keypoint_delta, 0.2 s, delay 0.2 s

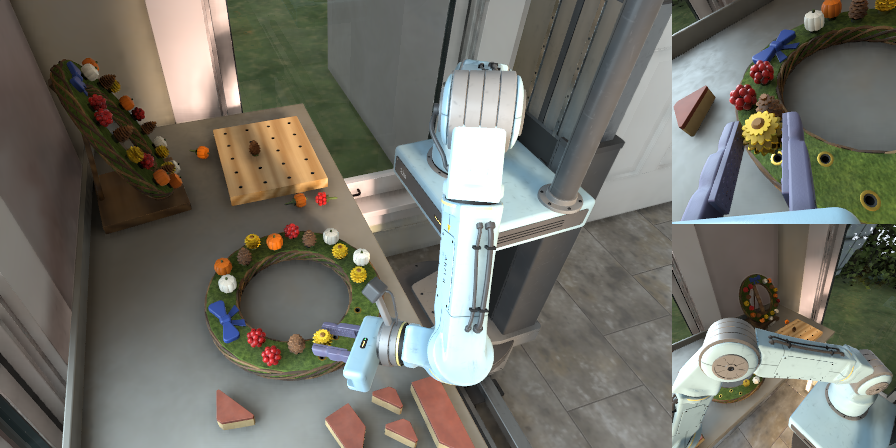R -7 645 433, -91 24 34, 35 0 94, 29. Base. Camera 724, 0 69 72, 100 0 0

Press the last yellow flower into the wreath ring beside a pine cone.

R499510499511499528491499473 B500500500
